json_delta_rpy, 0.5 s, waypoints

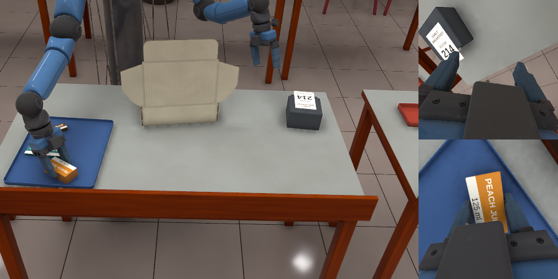R 555 -559 30, 32 14 -94, 41 -91 0, 54. L 552 263 171, 34 3 -94, -94 -10 -34, 94. Base. Camera 1682 -820 1045, -62 46 -63, 56 83 5

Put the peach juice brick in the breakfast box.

{"right": {"position": {"x": -0.1, "y": 0.6, "z": 1.1}, "grip": 0.51}, "left": {"position": {"x": 0.1, "y": -0.1, "z": -0.1}}}
